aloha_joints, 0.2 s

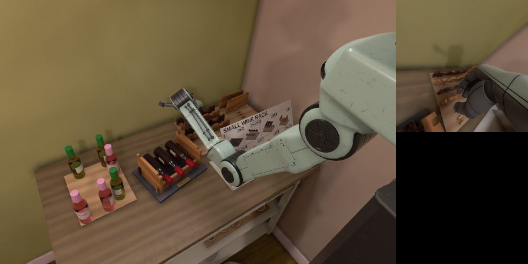R joints -12 24 84 -34 -87 51, 705 26 169, 0 -7 -100, 71 -70 5, 21, tips 19 36 149, 31 77 150, 8 77 150, -13 48 80. Torso joints 823. Base. Camera -141 429 1012, 63 -34 -70, -42 -91 6
[-0.214, 0.422, 1.465, -0.590, -1.512, 0.897, 0.19, 0.019, 0.036, 0.149, 0.031, 0.077, 0.150, 0.008, 0.077, 0.150, -0.013, 0.048, 0.080, 0.823, 0.000, 0.000, 0.000]

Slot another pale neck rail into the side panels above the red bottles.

[-0.148, 0.431, 1.425, -0.501, -1.374, 0.730, 0.19, 0.020, 0.035, 0.149, 0.031, 0.077, 0.150, 0.008, 0.076, 0.150, -0.013, 0.048, 0.080, 0.824, 0.000, 0.000, 0.000]
